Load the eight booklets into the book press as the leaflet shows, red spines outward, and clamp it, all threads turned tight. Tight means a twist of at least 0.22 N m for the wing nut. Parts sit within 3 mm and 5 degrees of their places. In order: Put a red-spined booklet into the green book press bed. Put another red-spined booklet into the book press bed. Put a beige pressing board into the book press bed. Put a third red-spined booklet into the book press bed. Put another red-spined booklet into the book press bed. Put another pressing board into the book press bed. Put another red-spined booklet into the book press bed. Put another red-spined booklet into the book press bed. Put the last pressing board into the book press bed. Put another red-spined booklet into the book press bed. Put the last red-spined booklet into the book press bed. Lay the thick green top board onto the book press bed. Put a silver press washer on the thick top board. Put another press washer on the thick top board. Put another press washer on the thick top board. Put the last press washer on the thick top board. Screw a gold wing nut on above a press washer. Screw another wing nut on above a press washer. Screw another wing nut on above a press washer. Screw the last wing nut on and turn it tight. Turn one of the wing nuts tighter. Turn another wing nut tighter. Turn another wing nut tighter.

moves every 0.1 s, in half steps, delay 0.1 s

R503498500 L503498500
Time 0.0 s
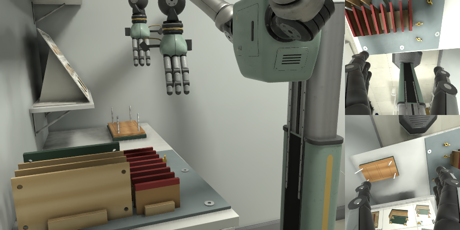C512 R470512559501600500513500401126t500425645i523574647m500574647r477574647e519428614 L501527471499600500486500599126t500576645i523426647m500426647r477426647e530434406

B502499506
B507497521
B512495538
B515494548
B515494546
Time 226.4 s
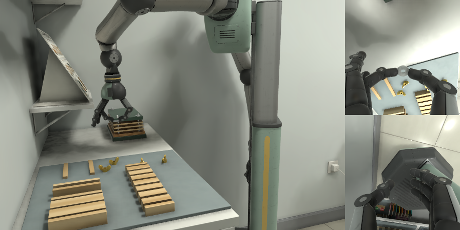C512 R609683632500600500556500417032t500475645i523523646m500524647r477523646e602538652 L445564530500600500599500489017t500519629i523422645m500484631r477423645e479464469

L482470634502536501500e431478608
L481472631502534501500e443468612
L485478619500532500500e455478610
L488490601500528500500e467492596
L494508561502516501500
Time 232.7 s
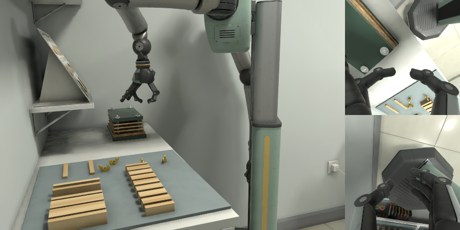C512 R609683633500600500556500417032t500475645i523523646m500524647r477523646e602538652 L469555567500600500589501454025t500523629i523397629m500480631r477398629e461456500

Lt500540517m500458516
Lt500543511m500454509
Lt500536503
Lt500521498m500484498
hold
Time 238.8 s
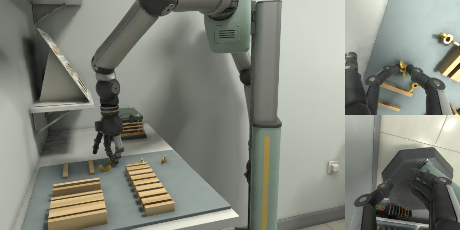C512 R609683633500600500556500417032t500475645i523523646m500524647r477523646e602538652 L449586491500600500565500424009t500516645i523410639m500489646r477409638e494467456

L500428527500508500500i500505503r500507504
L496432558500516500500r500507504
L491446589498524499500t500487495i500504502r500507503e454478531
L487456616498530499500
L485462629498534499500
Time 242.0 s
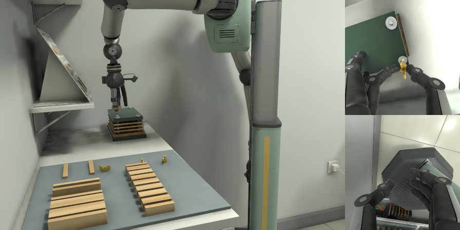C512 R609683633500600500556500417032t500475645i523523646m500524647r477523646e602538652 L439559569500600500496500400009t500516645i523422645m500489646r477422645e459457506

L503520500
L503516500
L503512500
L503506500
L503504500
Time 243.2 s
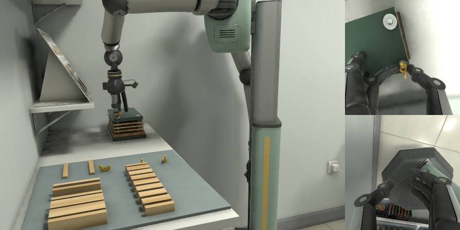C512 R609683633500600500556500417032t500475645i523523646m500524647r477523646e602538652 L439565569500600500498500400012t500518645i523422645m500488646r477422645e459461507

L493494503500478500500m500499500
L480490511500474500500t500503500m500497500
L470490518500474500500t500506499i500492496m500492500r500492496
L471496531500478500500t500510499i500486492m500489500r500486492
L483498542500482500500t500509498i500483490r500483490
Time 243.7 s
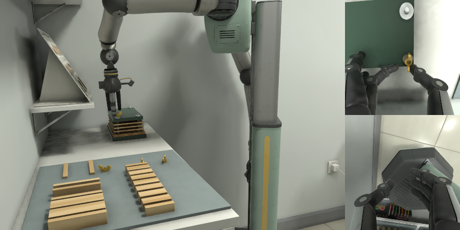C512 R609683633500600500556500417032t500475645i523523646m500524647r477523646e602538652 L434563572501600500519500402023t500524646i523419644m500483646r477419644e458461510

L502498546t500506498i500487491m500494500r500487491
L524498539499496502500i500488491r500489492
L543498523t500498499r500492494
L558498504501500498500t500496499i500494495r500494495
L551498480t500496500
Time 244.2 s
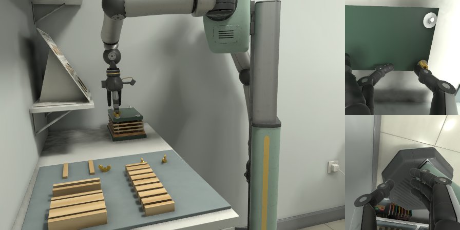C512 R609683633500600500556500417032t500475645i523523646m500524647r477523646e602538652 L437563581500600500525500403038t500531644i523400631m500475646r477399631e457462517

L533500460e506496460
L507502451t500499501r500497497e507494459
Re499500502 L483500454e506494467
L466500469t500502502r500496496
L456500489r500496496
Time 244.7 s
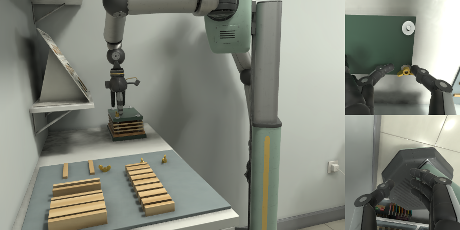C512 R609683633500600500556500417032t500475645i523523646m500524647r477523646e602538653 L440563571500600500525500403033t500526644i523398629m500475646r477400632e459462509

L461502514
L468500531t500501501
L490498542
L509498546t500498500
L532498535
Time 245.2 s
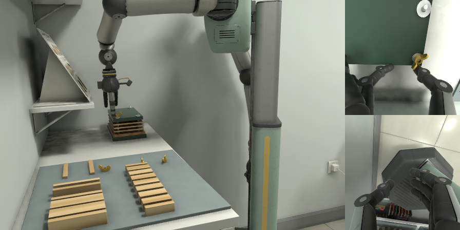C512 R609683633500600500556500417032t500475645i523523646m500524647r477523646e602538652 L433564577501600500526500403039t500532646i523398629m500475646r477401632e458462515

L548498519t500495499
L554498496
L544498475t500498499e505496469
L525500457
L503500451
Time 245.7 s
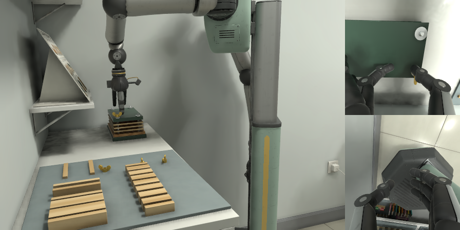C512 R609683633500600500556500417032t500475645i523523646m500524647r477523646e602538652 L442563578500600500525500403032t500525644i523398629m500475646r477401632e458462514

L478502458t500503500
L461502472t500504501
L456500496
L460498518t500503501
L475498536t500502500
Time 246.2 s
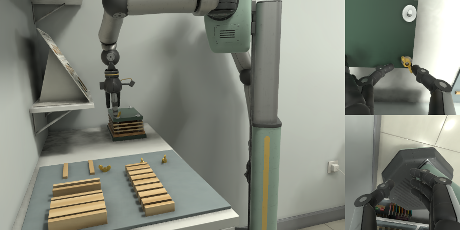C512 R609683633500600500556500417032t500475645i523523646m500524647r477523646e602538652 L435564571501600500526500403035t500528645i523398629m500475646r477401632e459462509

L495498545
L517498541t500498499
L533498533
L548500514t500495499e499496504
Re502500501 L555500492t500496500e502496484
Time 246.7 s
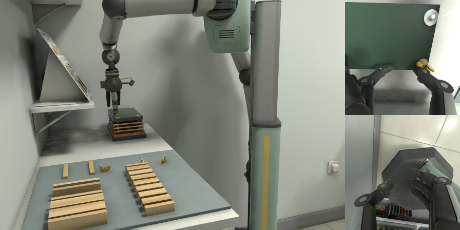C512 R609683633500600500556500417032t500475645i523523646m500524647r477523646e602538652 L436564581500600500525500403037t500530645i523398629m500475646r477401632e457463517

L542498471t500497500
L525500457
L498500454t500501501
L483502459t500503501
L484500474t500504501
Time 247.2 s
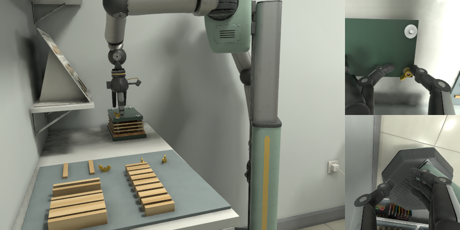C512 R609683633500600500556500417032t500475645i523523646m500524647r477523646e602538652 L442564573500600500525500403031t500524644i523398629m500475646r477401632e458462510

Lt500504501
L500498500t500504501
hold
Lt500499500m500501500r500497497
L506498502t500494499m500504500
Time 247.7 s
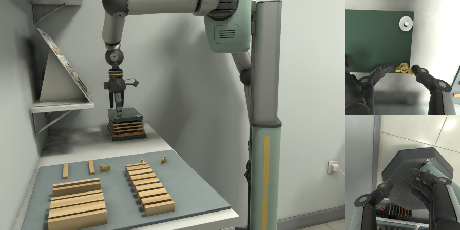C512 R609683633500600500556500417032t500475645i523523646m500524647r477523646e602538652 L440564571500600500525500403035t500528645i523398629m500475646r477401632e459462507

L508494503
L508482503t500496499m500504499
L504470501t500489497i500504503m500515495r500499499
L503460492500502500500t500499500i500499500m500501500r500496496
L503456478500504500500t500497499i500500501m500504499r500496497e505456482
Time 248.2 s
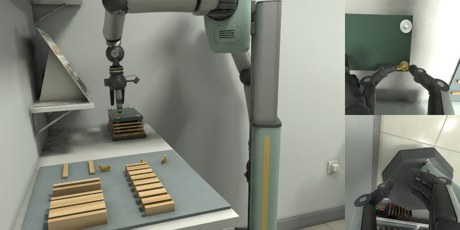C512 R609683633500600500556500417032t500475645i523523646m500524647r477523646e602538652 L441560571500600500525500403017t500520644i523399630m500485644r477402633e459460507

L502462438500508500500t500503502i500498498m500494503r500497498e516448445
L504472397500514500500t500502501r500496496e532464410
L504486373500516500500t500502501i500499499e544482396
L504496369500518500500i500496496r500497497
L505512371500518500500i500496496r500498498
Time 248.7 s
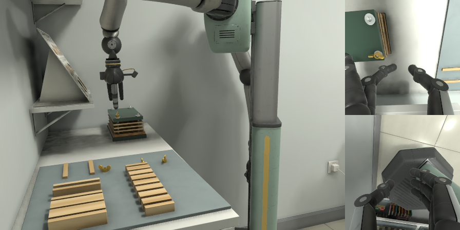C512 R609683633500600500556500417032t500475645i523523646m500524647r477523646e602538652 L442552548500600500514500401023t500521645i523400632m500481647r477401632e466451489

L505524379500516500500
L503536380498516499500i500498498
L503544377498516499500
L505548379500516500500r500497498
L505548379499518502500
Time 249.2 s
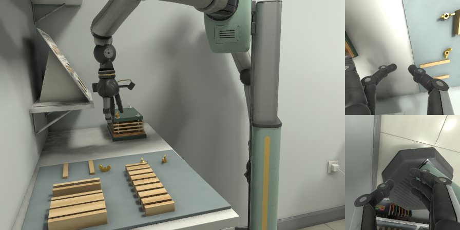C512 R609683633500600500556500417032t500475645i523523646m500524647r477523646e602538652 L443562514501600500498500400023t500521645i523401632m500480647r477402633e482455466

L505546379499518502500r500496496
L506546380499516502500r500497497
L505546389499516502500
L505548399499514502500
L503544436499510502500
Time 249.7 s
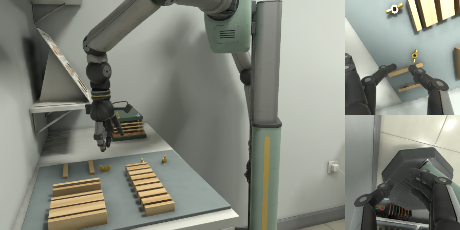C512 R609683632500600500556500417032t500475645i523523646m500524647r477523646e602538652 L444575481500600500483500402023t500521645i523401632m500480647r477398629e497461454

L502538477
L501522498
hold
hold
hold
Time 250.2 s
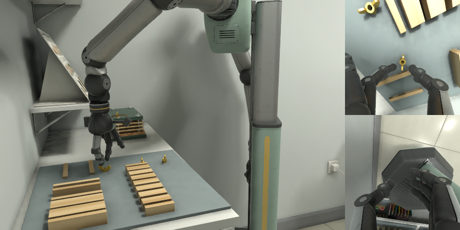C512 R609683633500600500556500417032t500475645i523523646m500524647r477523646e602538652 L444582475500600500480500402023t500521645i523401632m500480647r477398629e498464453

hold
hold
L500496503
L501496506
hold
hold
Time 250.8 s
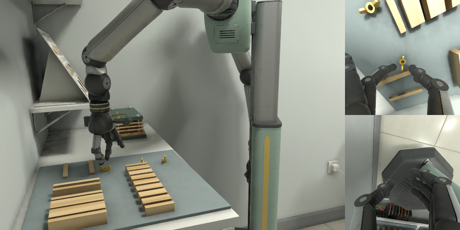C512 R609683633500600500556500417032t500475645i523523646m500524647r477523646e602538652 L444582475500600500480500402023t500521645i523401632m500480647r477398629e498464453

hold
L502504501
L502510501
L503516500
L503522500
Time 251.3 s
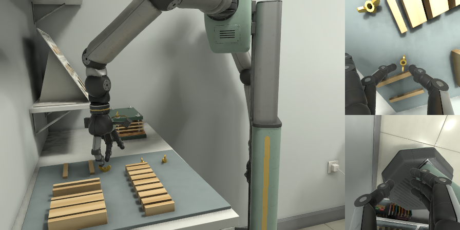C512 R609683632500600500556500417032t500475645i523523646m500524647r477523646e602538652 L444583476500600500480500402023t500521645i523401632m500480647r477398629e497464454

L503524500
L503520500
L503514502
L502506501
L502500501
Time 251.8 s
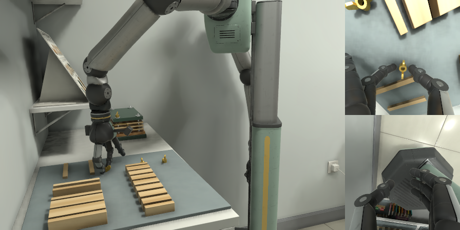C512 R609683632500600500556500417032t500475645i523523646m500524647r477523646e602538652 L445589475500600500480500402023t500521645i523401632m500481647r477398629e495466455

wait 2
Lt500497500m500503500
Lt500496500m500505500
hold
Lt500495500m500506500
L501502498500498500500t500495500m500506499
L501502498m500506499
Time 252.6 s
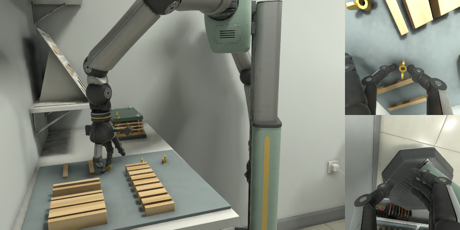C512 R609683633500600500556500417032t500475645i523523646m500524647r477523646e602538652 L445589476500600500480500402018t500518645i523401632m500482647r477398629e495467455

Lt500495500m500507499
Lt500501500m500503499
Lt500496498i500498498m500509497r500501501
Lt500491496i500501500m500516493r500505504
Lt500488495i500504503m500521491r500506505
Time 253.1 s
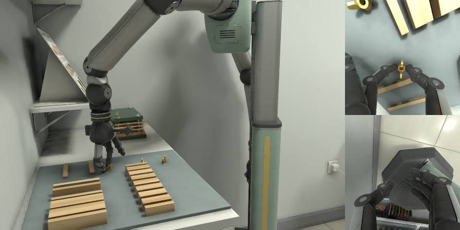C512 R609683633500600500556500417032t500475645i523523646m500524647r477523646e602538652 L445589476500600500480500402013t500515645i523401632m500484647r477398629e495467455

Li500505504m500519492r500506505
L502498501i500504503r500506505
L503494502i500503502r500506505
L502486501t500491496m500515494r500507505
L502474501t500495498i500501501m500509497r500507504
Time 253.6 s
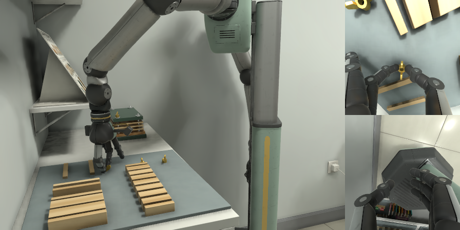C512 R609683632500600500556500417032t500475645i523523646m500524647r477523646e602538652 L445589475500600500480500402010t500513644i523410639m500486646r477406636e495467455

L502456504500502500500t500496499i500499499m500507498r500506504
L503436507r500506503
L501424523500508500500i500498499m500508497r500506503
L502426553500518500500t500494498i500502501m500509497r500504502
L502436584500528500500t500493497i500503502m500511496r500504502
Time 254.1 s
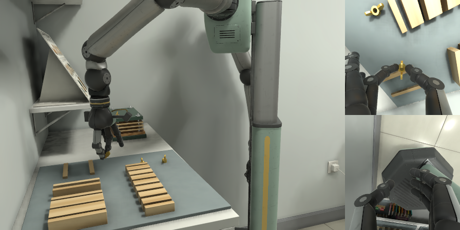C512 R609683633500600500556500417032t500475645i523523646m500524647r477523646e602538652 L445576477500600500478500403011t500514645i523411640m500485647r477416642e500463452

L503444610498538499500t500492497i500502501m500513495r500504502
L503450622498544499500t500493497i500503501m500511495r500504502
L502456626501544498500t500495498i500502501m500508497
L505462628501544498500i500503501e433476553
L505466628500546500500i500503502r500500499
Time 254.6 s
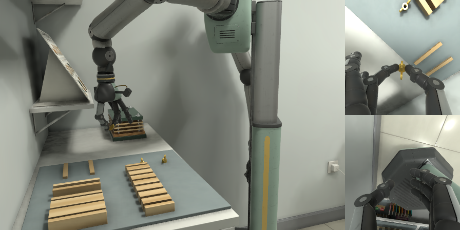C512 R609683633500600500556500417032t500475645i523523646m500524647r477523646e602538652 L444561506500600500445500416011t500514644i523415642m500486646r477421645e490459459

L504470630500546500500i500503501r500499499
L506476634501546498500i500503501
L506482634501546498500
L505488633502546501500e439490601
L506492634502548501500e444488615
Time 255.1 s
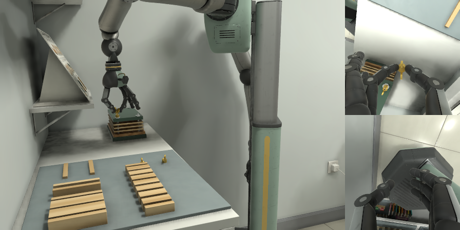C512 R609683633500600500556500417032t500475645i523523646m500524647r477523646e602538652 L445554541500600500415500447011t500514644i523420644m500485646r477421644e470455480

L505492633502546501500e453490616
L505492636502548501500
L506492634500548500500
L505494633500548500500
L505494633502548501500
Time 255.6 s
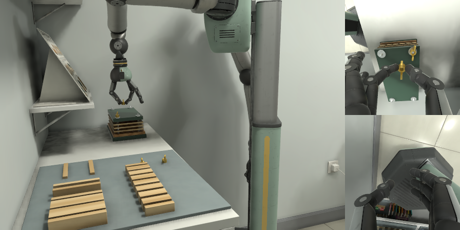C512 R609683633500600500556500417032t500475645i523523646m500524647r477523646e602538652 L445553578500600500401500490011t500514644i523420644m500485646r477421644e458453513

L506494631502546501500e504492630
L506492631502546501500
L505494626502544501500
L504502613502540501500m500509497
L502514580502530501500i500501501m500508497
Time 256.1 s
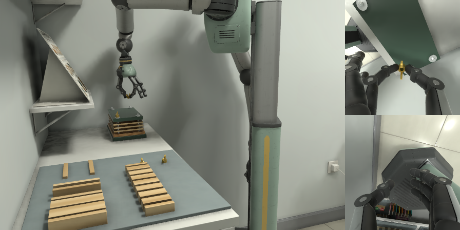C512 R609683633500600500556500417032t500475645i523523646m500524647r477523646e602538652 L445551615500600500406500534011t500514644i523420644m500485646r477421644e459452549

L500526534502514501500t500494497m500510496r500501501
L502524504t500495498i500502501m500508497
L502512494i500501500
L501500496r500499500
Li500499499
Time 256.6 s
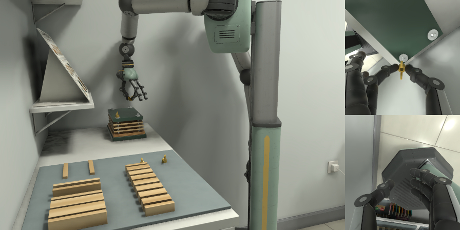C512 R609683633500600500556500417032t500475645i523523646m500524647r477523646e602538652 L445556626500600500411500546011t500514644i523421645m500485647r477421645e463455560

hold
hold
hold
L502498494
hold
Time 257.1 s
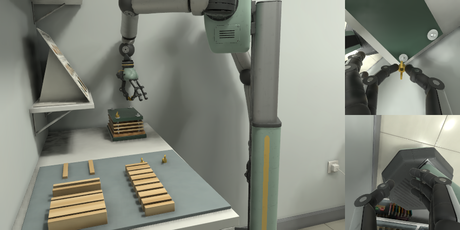C512 R609683633500600500556500417032t500475645i523523646m500524647r477523646e602538652 L445556626500600500411500546011t500514644i523421644m500485647r477420644e463455560

L501498496
hold
hold
L501502496
L500508497500500497500
L497516498500500493500
